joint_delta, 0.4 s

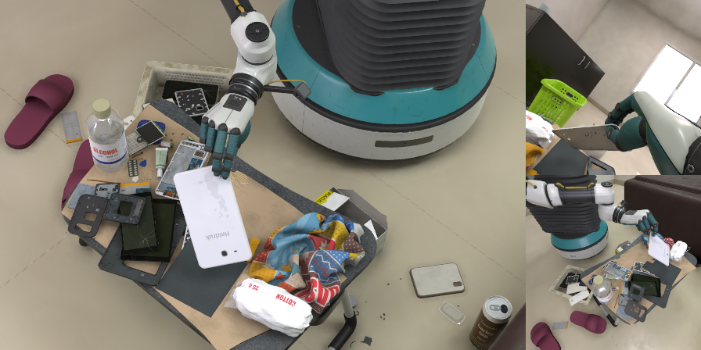R joints 8 49 111 139 43 -87, 566 -458 460, 63 -33 -70, 62 -34 71, 0, tips 15 40 122, 23 54 125, 7 54 124, -10 43 56, -22 42 51. Torso joints 17. Camera 1507 -548 1716, -59 10 -80, 14 99 3

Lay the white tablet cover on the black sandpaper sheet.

R662363413497607361501t502513496i498489495m499491495r500500500l500500500
